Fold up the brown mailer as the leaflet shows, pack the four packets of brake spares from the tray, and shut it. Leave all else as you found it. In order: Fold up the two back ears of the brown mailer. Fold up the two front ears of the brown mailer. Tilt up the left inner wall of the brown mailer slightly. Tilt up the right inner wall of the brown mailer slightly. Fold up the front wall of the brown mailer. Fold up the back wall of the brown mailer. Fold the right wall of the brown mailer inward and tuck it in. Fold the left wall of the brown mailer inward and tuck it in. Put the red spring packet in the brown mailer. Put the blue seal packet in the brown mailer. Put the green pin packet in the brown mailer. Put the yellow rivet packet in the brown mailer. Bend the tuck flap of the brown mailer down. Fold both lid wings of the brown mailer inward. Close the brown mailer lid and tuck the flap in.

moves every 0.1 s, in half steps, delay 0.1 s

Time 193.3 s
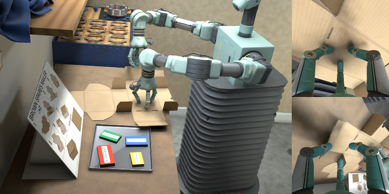C531 R508714677506594467516467407048t500471646i529517647m471517647e537675757 L518734615499600500406499535031t500527644i519489643m481489643e565657564

R497488542t500496501 L507412484508500500500t500509503
R499476544 L510394470518500504500
R500474531 L514400441534500505500t500503501
L516410415548500508500
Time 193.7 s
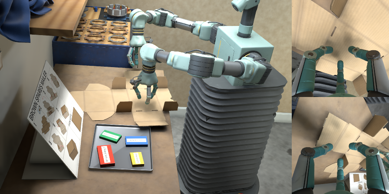C531 R507713682506594466516466407049t500469646i529517647m471517647e539675760 L519724613500600504406498535047t500533647i527484647m473485647e568652561

Rt500499500 L518422397559500508500
L518430397561500510500
L515448425545500508500
L510470459
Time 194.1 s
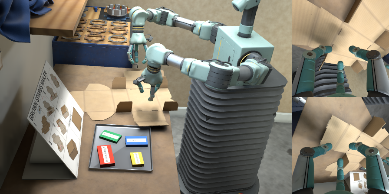C531 R507712684506594466516466407050t500467647i529517647m471517647e540674762 L521710600495595532407484532050t500534647i528483647m472484647e584655542

hold
hold
hold
hold
